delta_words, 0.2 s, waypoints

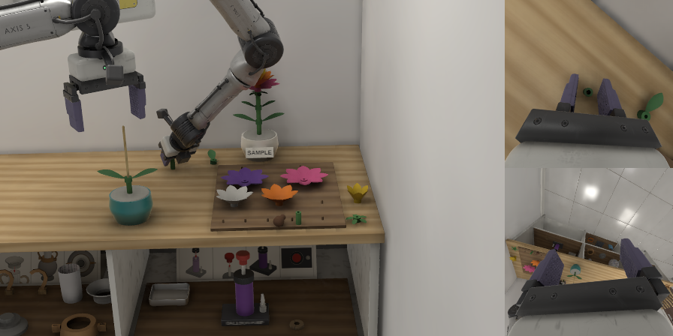R -248 434 1263, 0 100 0, -86 0 -52, 94. L -261 890 2204, -36 70 61, 86 1 50, 34. Base. Camera 927, -1 39 92, 100 3 0

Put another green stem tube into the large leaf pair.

R right 0 L down 2 tipaway 0
